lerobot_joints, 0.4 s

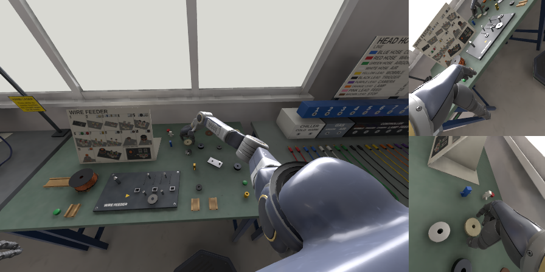R joints 33 63 -66 37 79 -51 -40, 683 -275 22, 0 0 -100, 86 52 0, 40, tips 15 9 124, 16 84 125, 6 44 74, -10 40 66, -22 39 60. L joints 88 58 -64 83 88 -93 -64, 403 438 133, 0 0 -100, -62 78 0, 96, tips 15 12 123, 21 -106 124, 4 -106 125, -13 -107 122, -28 -104 102. Torso joints 631. Base. Head -32 43. Camera 104 -43 647, 62 -38 -69, -52 -85 0
{"right_j1.pos": 32.9, "right_j2.pos": 63.5, "right_j3.pos": -66.0, "right_j4.pos": 37.2, "right_j5.pos": 78.6, "right_j6.pos": -51.2, "right_j7.pos": -39.8, "right_grip.pos": 42, "right_thumb_x.pos": 15.2, "right_thumb_y.pos": 9.1, "right_thumb_z.pos": 124.4, "right_index_x.pos": 15.5, "right_index_y.pos": 84.4, "right_index_z.pos": 125.3, "right_middle_x.pos": 6.0, "right_middle_y.pos": 43.6, "right_middle_z.pos": 74.3, "right_ring_x.pos": -9.9, "right_ring_y.pos": 39.9, "right_ring_z.pos": 66.1, "right_little_x.pos": -21.5, "right_little_y.pos": 39.1, "right_little_z.pos": 59.6, "left_j1.pos": 88.2, "left_j2.pos": 58.4, "left_j3.pos": -63.8, "left_j4.pos": 83.3, "left_j5.pos": 88.0, "left_j6.pos": -93.1, "left_j7.pos": -63.5, "left_grip.pos": 100, "left_thumb_x.pos": 15.1, "left_thumb_y.pos": 12.0, "left_thumb_z.pos": 123.1, "left_index_x.pos": 21.1, "left_index_y.pos": -105.7, "left_index_z.pos": 124.2, "left_middle_x.pos": 4.0, "left_middle_y.pos": -106.2, "left_middle_z.pos": 125.3, "left_ring_x.pos": -12.5, "left_ring_y.pos": -106.9, "left_ring_z.pos": 121.5, "left_little_x.pos": -28.1, "left_little_y.pos": -104.4, "left_little_z.pos": 102.2, "t1.pos": 630.5, "forward.pos": 0.0, "left.pos": 0.0, "turn_left.pos": 0.0, "pan.pos": -31.6, "tilt.pos": 43.3}

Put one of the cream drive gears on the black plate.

{"right_j1.pos": 32.1, "right_j2.pos": 62.6, "right_j3.pos": -65.4, "right_j4.pos": 35.4, "right_j5.pos": 78.8, "right_j6.pos": -50.2, "right_j7.pos": -41.5, "right_grip.pos": 42, "right_thumb_x.pos": 15.2, "right_thumb_y.pos": 8.8, "right_thumb_z.pos": 124.4, "right_index_x.pos": 15.5, "right_index_y.pos": 84.6, "right_index_z.pos": 125.3, "right_middle_x.pos": 6.0, "right_middle_y.pos": 43.6, "right_middle_z.pos": 73.7, "right_ring_x.pos": -9.8, "right_ring_y.pos": 40.0, "right_ring_z.pos": 65.9, "right_little_x.pos": -20.9, "right_little_y.pos": 39.1, "right_little_z.pos": 58.9, "left_j1.pos": 88.2, "left_j2.pos": 58.4, "left_j3.pos": -63.8, "left_j4.pos": 83.2, "left_j5.pos": 88.0, "left_j6.pos": -93.1, "left_j7.pos": -63.5, "left_grip.pos": 100, "left_thumb_x.pos": 15.1, "left_thumb_y.pos": 12.0, "left_thumb_z.pos": 123.1, "left_index_x.pos": 21.1, "left_index_y.pos": -105.7, "left_index_z.pos": 124.2, "left_middle_x.pos": 4.0, "left_middle_y.pos": -106.2, "left_middle_z.pos": 125.3, "left_ring_x.pos": -12.5, "left_ring_y.pos": -106.9, "left_ring_z.pos": 121.5, "left_little_x.pos": -28.1, "left_little_y.pos": -104.4, "left_little_z.pos": 102.2, "t1.pos": 630.5, "forward.pos": 0.0, "left.pos": 0.0, "turn_left.pos": 0.0, "pan.pos": -31.6, "tilt.pos": 43.3}
